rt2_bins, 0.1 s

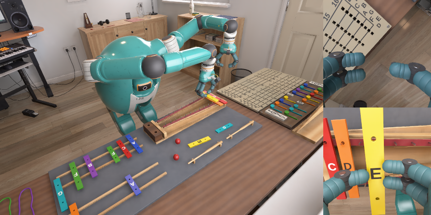R 412 198 123, 0 0 -100, -10 -100 0, 16, tips 0 -18 130, 12 14 131, -12 14 131. L 339 469 173, 0 0 -100, -84 -53 0, 28, tips 0 23 129, 12 -22 130, -12 -22 130. Base. Camera 956 -511 662, -66 49 -57, 64 77 -7

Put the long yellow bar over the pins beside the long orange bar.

0 125 135 122 128 128 128 253 128 128 128 128 128 128 128 128 128 128 128 128 128 128 128 198 128 128 128 128 128 128 128 128 128 128 128 128
